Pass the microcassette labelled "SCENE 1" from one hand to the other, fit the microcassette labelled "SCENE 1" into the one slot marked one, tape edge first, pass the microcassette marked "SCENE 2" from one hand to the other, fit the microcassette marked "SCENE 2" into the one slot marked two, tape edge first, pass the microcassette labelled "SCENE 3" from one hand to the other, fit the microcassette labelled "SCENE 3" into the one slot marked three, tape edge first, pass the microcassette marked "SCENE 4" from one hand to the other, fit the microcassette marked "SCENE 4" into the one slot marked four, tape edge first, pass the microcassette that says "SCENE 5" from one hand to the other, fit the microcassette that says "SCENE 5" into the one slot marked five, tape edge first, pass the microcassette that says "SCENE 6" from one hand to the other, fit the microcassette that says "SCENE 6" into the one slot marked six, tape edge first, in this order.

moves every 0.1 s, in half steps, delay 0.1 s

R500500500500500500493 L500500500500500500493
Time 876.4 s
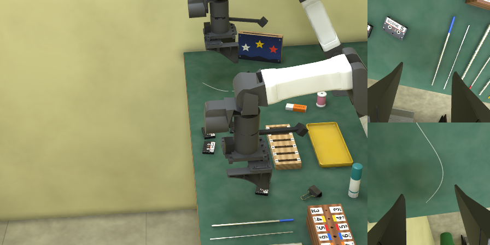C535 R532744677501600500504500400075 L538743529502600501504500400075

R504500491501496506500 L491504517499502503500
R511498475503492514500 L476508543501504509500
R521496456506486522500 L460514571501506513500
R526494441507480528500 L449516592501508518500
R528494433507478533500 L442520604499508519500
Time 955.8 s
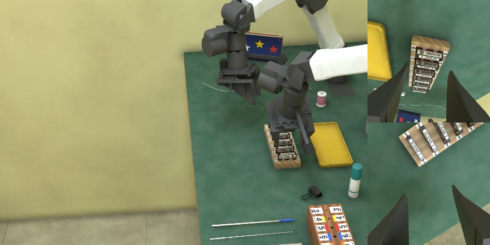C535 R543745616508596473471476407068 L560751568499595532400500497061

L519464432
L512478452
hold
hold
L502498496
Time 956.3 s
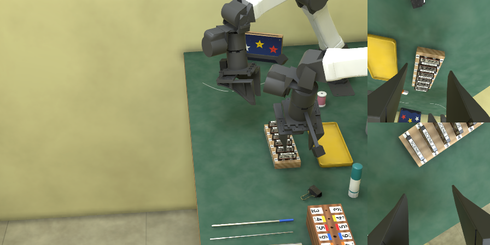C535 R543745616508596473471476407068 L563746559499595531400500497061

hold
hold
hold
L504498500502500499500
hold
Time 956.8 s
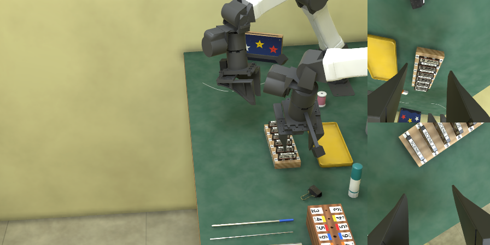C535 R543745616508596473471476407068 L563746559499595532400500497061

hold
hold
hold
hold
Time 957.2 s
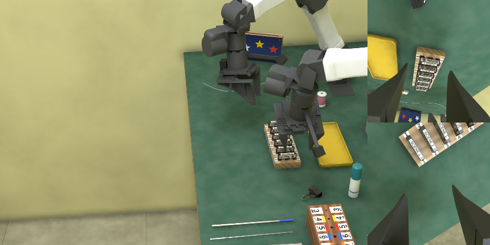C535 R543745616508596473471476407068 L563746559499595532400500497061

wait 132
L502500499
done
